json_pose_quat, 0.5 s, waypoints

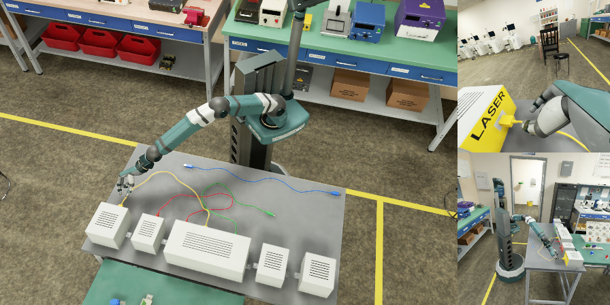R 67 -832 925, 56 -54 -63, -79 -59 -19, 11, tips 16 29 124, 15 65 126, 6 44 74. Base. Camera 1067 -870 2369, -53 31 -79, 51 86 0
{"arm": {"position": [0.067, -0.832, 0.925], "rotation": [0.113, 0.789, -0.439, 0.416], "gripper": 0.011, "thumb": [0.016, 0.029, 0.124], "index": [0.015, 0.065, 0.126], "middle": [0.006, 0.044, 0.074]}, "base": [0.000, 0.000, 0.000]}

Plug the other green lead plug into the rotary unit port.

{"arm": {"position": [0.056, -0.819, 0.931], "rotation": [0.113, 0.788, -0.441, 0.414], "thumb": [0.015, 0.028, 0.125], "index": [0.015, 0.065, 0.125]}}
